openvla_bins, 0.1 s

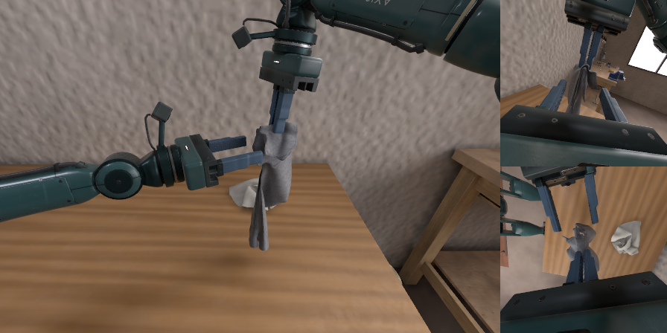R 50 -78 411, -14 88 46, -42 -48 77, 5. L -5 -32 404, 91 -22 34, 41 47 -79, 63. Base. Head 0 31. Camera 1315, 0 -85 -52

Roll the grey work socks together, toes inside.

122 130 126 128 128 128 0 128 128 128 128 128 128 145 128 128 128 128 128
